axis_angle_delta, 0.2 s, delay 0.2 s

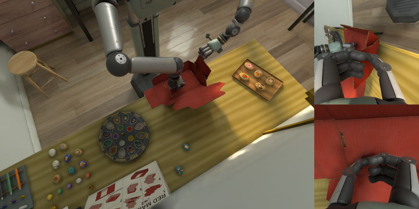R 444 -59 17, 2 7 -100, 0 100 7, 0, tips 0 1 142, 23 11 108, 0 12 108, -23 11 108. L 385 169 115, -3 -74 -67, 2 67 -74, 0, tips 0 1 145, 23 -11 109, 0 -12 108, -23 -12 108. Base. Camera 804 -359 976, -31 13 -94, 49 87 -4

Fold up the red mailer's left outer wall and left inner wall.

right position: -1.0 -0.5 -1.9; rotation: -0.61 0.74 0.29 1.7; gripper: 2.4; thumb: 0.0 -3.2 1.1; index: 0.0 0.0 -0.1; middle: 0.0 0.0 0.0; ring: 0.0 0.0 0.0
left position: -0.2 -6.6 -5.2; rotation: 1.00 0.06 -0.03 5.2; thumb: 0.0 -0.2 -0.1; index: 0.0 -0.1 0.1; middle: 0.0 0.1 0.0; ring: 0.0 0.2 0.0
base: 0.0 0.0 0.0
